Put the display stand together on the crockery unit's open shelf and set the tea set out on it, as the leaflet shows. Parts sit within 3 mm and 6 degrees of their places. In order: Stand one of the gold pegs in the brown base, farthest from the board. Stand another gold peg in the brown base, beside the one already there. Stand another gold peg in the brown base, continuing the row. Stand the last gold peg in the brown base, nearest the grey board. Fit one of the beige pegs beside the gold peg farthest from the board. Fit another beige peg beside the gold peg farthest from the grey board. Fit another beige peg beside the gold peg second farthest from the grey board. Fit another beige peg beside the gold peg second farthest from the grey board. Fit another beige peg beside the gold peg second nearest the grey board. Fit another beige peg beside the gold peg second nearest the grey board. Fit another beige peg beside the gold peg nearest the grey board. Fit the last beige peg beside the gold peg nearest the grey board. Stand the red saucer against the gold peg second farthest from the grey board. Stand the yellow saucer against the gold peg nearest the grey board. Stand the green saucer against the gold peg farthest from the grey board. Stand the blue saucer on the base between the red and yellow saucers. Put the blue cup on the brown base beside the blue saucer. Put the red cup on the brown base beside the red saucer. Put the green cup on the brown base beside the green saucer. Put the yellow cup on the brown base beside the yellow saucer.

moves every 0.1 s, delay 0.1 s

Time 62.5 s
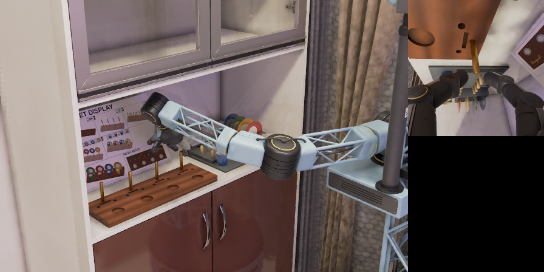C522 R472715744521583552422482560023t500476676i530624657m500522678r470624657e557685653

R519500521494504516500t500501500i500501500m500500501r500501500
R520505523493505515500t500502500m500498500r500499500
R521509525492505514500t500500501m500501501r500500499e505491493
R522510528491505514500r500501499e503490497
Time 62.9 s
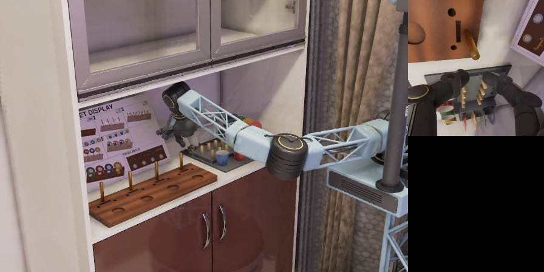C522 R479716752504591542432472568019t500478676i530624657m500520678r470623659e560681648

R524511529490505514500r500503497e500487502
R524508529489506514500i500502498r500503497e499481505
R524505528488506513500r500504496e497477510
R523501527488505513500r500503497e496473514
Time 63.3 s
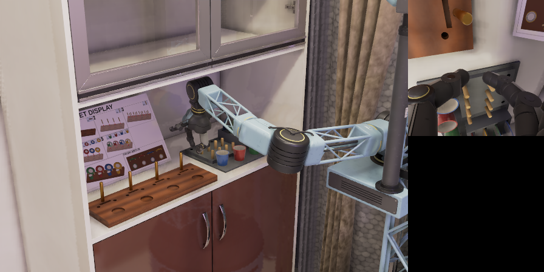C522 R488721764488595528444470577019t500478676i530623659m500520678r470620661e560674650

R523498525488505513500r500503497e496472516
R522495523488505514500r500503497e496471518
R520495522488506514500r500503497e496471520
R518495522488506513500r500503497e495472524
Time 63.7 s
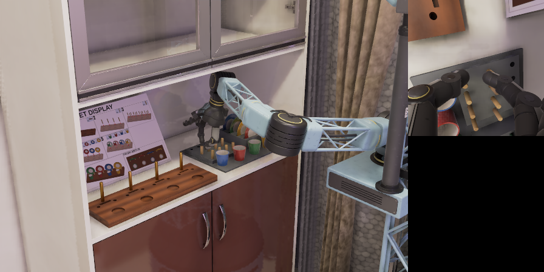C522 R497720774470594513456474586019t500478676i530623659m500520678r470619662e558662658

R517497522489506513500r500503497
R516498522489506513500r500506494
R514502521488507513500e494478531
R512506522488507513500e493483533
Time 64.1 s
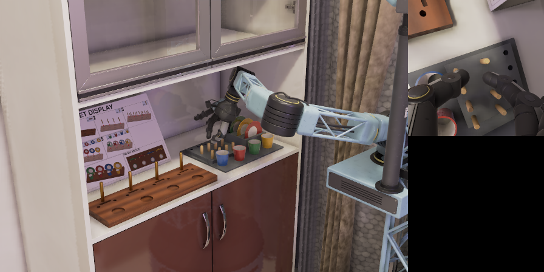C522 R504718783452588501468482593019t500478676i530623659m500520678r470618663e556651670

R509510521490507513500e493487532
R506511519491507512500e494490530
R503512515492506510500e494495525
R499513511494505507500e495501518
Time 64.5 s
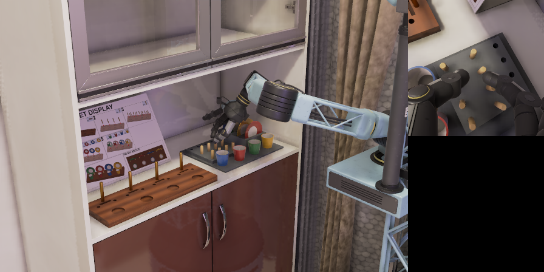C522 R506723792436576494481492598019t500478676i530623659m500520678r470619662e553647682

R498510506497503504500
hold
hold
R500500500
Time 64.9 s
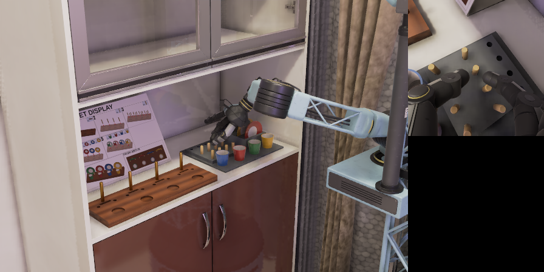C522 R506726793433574493484494599019t500478676i530623659m500520678r470619662e552647685

hold
R500500500
R500500500
R496503500
R492508499
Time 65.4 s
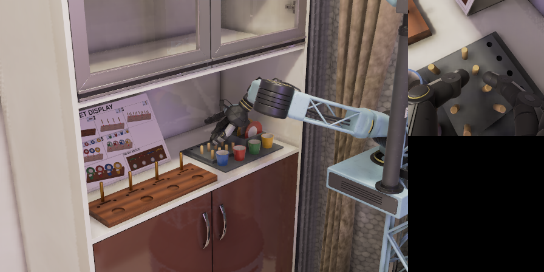C522 R505726793433574494484494599019t500478676i530623659m500520678r470619662e552648685

R491511499
R491511499
R492508499
R494505499
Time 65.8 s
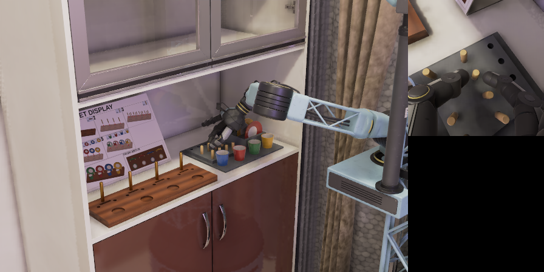C522 R502730793433574493484494599019t500478676i530623659m500520678r470619662e551650685

R497503500
hold
hold
Rt500503500i500502498m500498500
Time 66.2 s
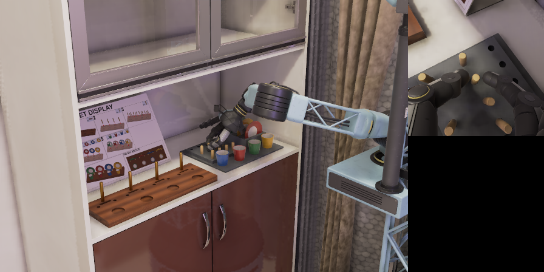C522 R500731793433574494484494599019t500478676i530623659m500520678r470619662e551651685

Rt500506500m500495500
Rm500495500
Rt500506500m500495500
Rt500506500m500494500
Rt500504498m500495498
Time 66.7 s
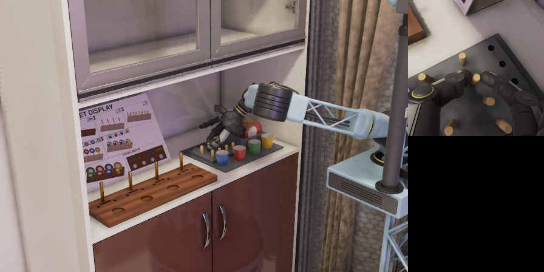C522 R500731793433574494484494599009t500484677i530622659m500516679r470619662e551651685

Rt500511495i500499500m500483492r500503497
Rt500518491i500496503m500472485r500499500
Rt500521489i500493506m500468482r500496503
Ri500494505m500468483r500495504
